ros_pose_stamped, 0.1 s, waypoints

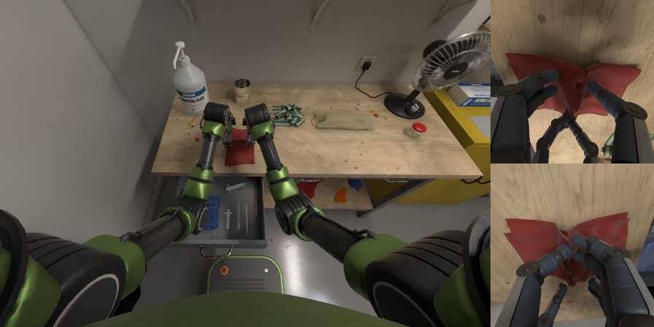R 653 -22 955, 0 11 -99, -100 7 0, 0, tips 0 -6 145, 12 8 145, -12 6 147. L 657 71 958, -1 -10 -99, 100 -5 0, 40, tips 0 29 146, 12 -28 147, -12 -28 146. Base. Head 0 58. Camera 104 0 1638, 53 0 -85, 0 -100 0
right_pose: {position: {x: 0.6526, y: -0.0219, z: 0.9554}, orientation: {x: -0.680, y: 0.731, z: 0.037, w: 0.038}}
right_gripper: {position: 0.0000}
right_thumb: {thumb_x: 0.0000, thumb_y: -0.0063, thumb_z: 0.1447}
right_index: {index_x: 0.0115, index_y: 0.0076, index_z: 0.1453}
right_middle: {middle_x: -0.0115, middle_y: 0.0060, middle_z: 0.1474}
left_pose: {position: {x: 0.6570, y: 0.0712, z: 0.9580}, orientation: {x: 0.724, y: 0.688, z: -0.037, w: 0.034}}
left_gripper: {position: 0.0397}
left_thumb: {thumb_x: 0.0000, thumb_y: 0.0291, thumb_z: 0.1456}
left_index: {index_x: 0.0115, index_y: -0.0275, index_z: 0.1467}
left_middle: {middle_x: -0.0115, middle_y: -0.0279, middle_z: 0.1464}
base: {forward: 0.0000, left: 0.0000, turn_left: 0.000}
head: {pan: 0.001, tilt: 1.013}

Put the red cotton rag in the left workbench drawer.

right_pose: {position: {x: 0.6524, y: -0.0218, z: 0.9551}, orientation: {x: -0.682, y: 0.730, z: 0.037, w: 0.038}}
right_gripper: {position: 0.0003}
right_thumb: {thumb_x: 0.0000, thumb_y: 0.0243, thumb_z: 0.1235}
right_index: {index_x: 0.0115, index_y: -0.0145, index_z: 0.1336}
right_middle: {middle_x: -0.0115, middle_y: -0.0220, middle_z: 0.1308}
left_pose: {position: {x: 0.6625, y: 0.0692, z: 0.9525}, orientation: {x: 0.724, y: 0.688, z: -0.037, w: 0.034}}
left_gripper: {position: 0.0412}
left_thumb: {thumb_x: 0.0000, thumb_y: 0.0290, thumb_z: 0.1457}
left_index: {index_x: 0.0115, index_y: -0.0279, index_z: 0.1468}
left_middle: {middle_x: -0.0115, middle_y: -0.0282, middle_z: 0.1464}
base: {forward: 0.0001, left: -0.0004, turn_left: 0.000}
head: {pan: -0.007, tilt: 1.011}
